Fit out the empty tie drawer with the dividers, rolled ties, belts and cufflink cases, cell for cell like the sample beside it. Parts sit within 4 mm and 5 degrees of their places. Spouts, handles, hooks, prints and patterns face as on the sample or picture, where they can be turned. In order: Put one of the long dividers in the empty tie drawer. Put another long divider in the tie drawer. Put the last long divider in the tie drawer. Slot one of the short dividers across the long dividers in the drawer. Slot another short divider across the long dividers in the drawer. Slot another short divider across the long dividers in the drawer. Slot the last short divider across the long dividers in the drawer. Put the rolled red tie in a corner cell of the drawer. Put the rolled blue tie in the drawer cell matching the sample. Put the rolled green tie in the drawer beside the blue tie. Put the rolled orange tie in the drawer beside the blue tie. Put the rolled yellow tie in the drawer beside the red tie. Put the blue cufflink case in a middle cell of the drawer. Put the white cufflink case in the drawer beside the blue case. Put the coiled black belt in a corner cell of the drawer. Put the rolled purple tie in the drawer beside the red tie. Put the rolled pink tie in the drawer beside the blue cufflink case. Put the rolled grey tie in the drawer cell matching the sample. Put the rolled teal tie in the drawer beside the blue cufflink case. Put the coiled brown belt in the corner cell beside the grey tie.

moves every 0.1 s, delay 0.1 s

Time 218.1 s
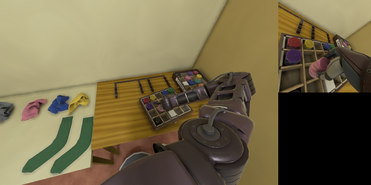C552 R542645339499600500536500593036t513514605i520563606m505563606r492534555l482533549e587562308

hold
hold
R499507500
R499514501
R499524500
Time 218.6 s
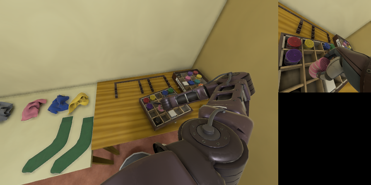C552 R542647339500600500535500594036t513514605i520563606m505563606r492534555l482533549e587562308

R499530500e487510510
R499531499e487511509
R498528500
R499522498
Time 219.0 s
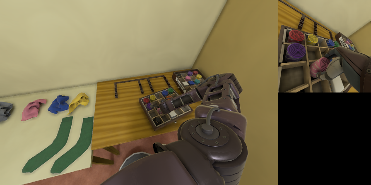C552 R542658339499600500535500594036t513514605i520563606m505563606r492534555l482533549e582567312

R499515499
R500508499t500499500i500502500m500502500
R500504500t500495500i500507500m500507500
Rt500492500i500510500m500510500r500500501l501500501
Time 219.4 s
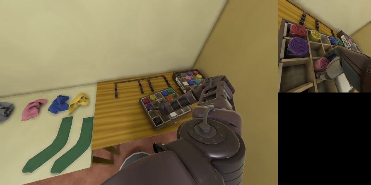C552 R542663339499600500535500594038t513513605i520564606m505564606r492534555l482533549e579571313

Rt500493500i500508500
Ri500506500
R499501500i501506500m500504500
Rt500498499i501506499m500503499
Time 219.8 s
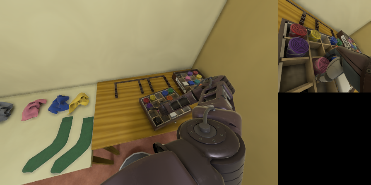C552 R542663339499600500535500594052t512507605i519570606m505572606r492534556l483533550e579571313

R499498500i501507499m500503499
R499492501i501507499m500503499
R499484501i501506500m500501500
R499475500i500499500m500499500
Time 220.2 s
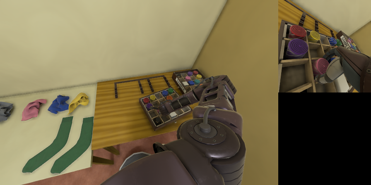C552 R542661339499600500535500594058t512505604i520576605m506575605r492534556l483533550e580570313

R500473499t500500501i500497501
R499477499
R499486499
hold
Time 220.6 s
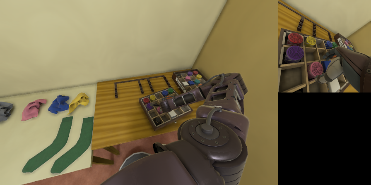C552 R542651339499600500535500594057t512505605i520574606m505574605r492534556l483533550e584565310

hold
hold
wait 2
B503495496
B507485488
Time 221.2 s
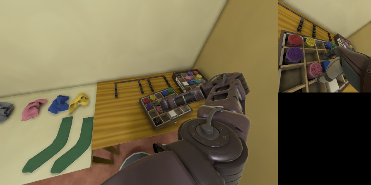C552 R542651339499600500535500594057t512505605i520574606m505574605r492534556l483533550e585565310

B512474480
B517464473
B521457467
B523450461
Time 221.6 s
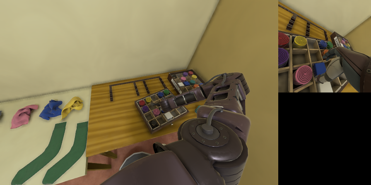C551 R543650340500600500535500594057t512505605i520574606m505574605r492534556l483533550e586565311

B524446458
B526444457
B525445458
B524448460
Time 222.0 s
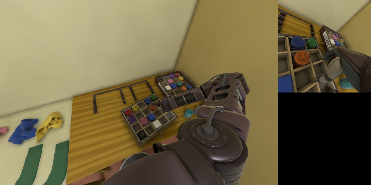C552 R543651339499600500535500594057t512505605i520574606m505574605r492534556l483533550e586565310

B522452463
B519460469
R499500498 B514469476
B510479484
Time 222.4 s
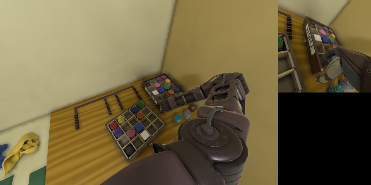C552 R542651339499600500535501594057t512505605i520574606m505574605r492534556l483533550e584565309

B505490492
hold
hold
hold
